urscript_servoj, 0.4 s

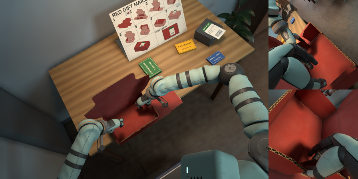R joints 81 45 -85 89 98 -43 -1, 528 -44 816, 2 -6 -100, 32 94 -5, 22, tips 13 22 104, 18 56 105, 2 57 105. L joints 57 57 -46 106 110 -78 -14, 481 139 887, 9 6 -99, -7 100 6, 34, tips 13 -17 104, 17 -63 105, 3 -63 105. Torso joints 216. Base. Camera 179 91 1811, 42 -13 -90, -51 -85 -12
servoj([1.4199, 0.7826, -1.4856, 1.5570, 1.7184, -0.7557, -0.0182]) # right
rq_move(184) # right
set_thumb([0.013, 0.022, 0.104]) # right
set_index([0.018, 0.056, 0.105]) # right
set_middle([0.002, 0.057, 0.105]) # right
servoj([1.0035, 0.9886, -0.7984, 1.8507, 1.9142, -1.3646, -0.2371]) # left
rq_move(149) # left
set_thumb([0.013, -0.017, 0.104]) # left
set_index([0.017, -0.063, 0.105]) # left
set_middle([0.003, -0.063, 0.105]) # left
set_torso([0.216])
set_base([0.000, 0.000, 0.0000])

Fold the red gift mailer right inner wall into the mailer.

servoj([1.4876, 0.8945, -1.4353, 1.7106, 1.7187, -0.7914, -0.0289]) # right
rq_move(150) # right
set_thumb([0.013, 0.016, 0.104]) # right
set_index([0.018, 0.062, 0.105]) # right
set_middle([0.003, 0.062, 0.105]) # right
servoj([1.1358, 0.7334, -0.9526, 1.4485, 1.9728, -1.4852, -0.2223]) # left
rq_move(116) # left
set_thumb([0.013, -0.012, 0.105]) # left
set_index([0.017, -0.067, 0.105]) # left
set_middle([0.003, -0.068, 0.105]) # left
set_base([0.000, 0.000, 0.0003])
